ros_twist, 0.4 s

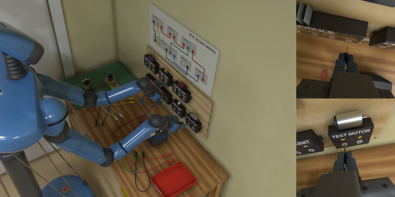R 738 -272 144, 80 -1 -61, -1 -100 0, 10. L 739 -43 141, 48 0 -88, 0 -100 0, 10. Base. Camera -68 -1152 1437, 40 61 -68, 84 -55 0

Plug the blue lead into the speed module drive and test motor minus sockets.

right_twist: {linear: {x: 0.019, y: -0.002, z: -0.004}, angular: {x: 0.00, y: 0.00, z: 0.00}}
right_gripper: {position: 0.000}
left_twist: {linear: {x: 0.022, y: -0.001, z: -0.001}, angular: {x: 0.00, y: 0.00, z: 0.00}}
left_gripper: {position: 0.000}
cmd_vel: {linear: {x: 0.000, y: 0.000}, angular: {z: 0.000}}
